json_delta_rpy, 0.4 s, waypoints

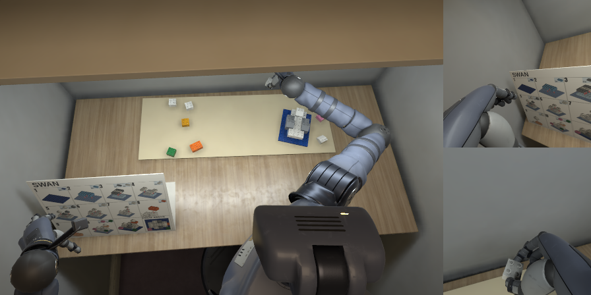R 450 -547 173, 42 8 -90, 17 -99 -1, 14, tips 15 27 124, 16 67 125, 7 44 63, -10 42 56, -22 42 51. L 503 313 340, 0 0 -100, -100 0 0, 96, tips 15 12 123, 21 -106 124, 4 -106 125, -13 -107 122, -28 -104 102. Camera 167 85 1098, 24 -29 -93, -74 -68 2

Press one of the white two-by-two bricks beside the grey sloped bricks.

{"right": {"position": {"x": -36.2, "y": -6.3, "z": 48.9}, "rotation": {"roll": -0.6, "pitch": -0.3, "yaw": 26.7}, "grip": 0.00, "thumb": {"thumb_x": 2.8, "thumb_y": 21.0, "thumb_z": -6.0}, "index": {"index_x": 2.6, "index_y": -20.5, "index_z": -6.3}, "middle": {"middle_x": 0.0, "middle_y": 0.1, "middle_z": 0.0}, "ring": {"ring_x": 0.0, "ring_y": 0.8, "ring_z": 0.0}, "little": {"little_x": 0.4, "little_y": 0.0, "little_z": -0.1}}, "left": {"position": {"x": 0.2, "y": 0.2, "z": 0.0}}}
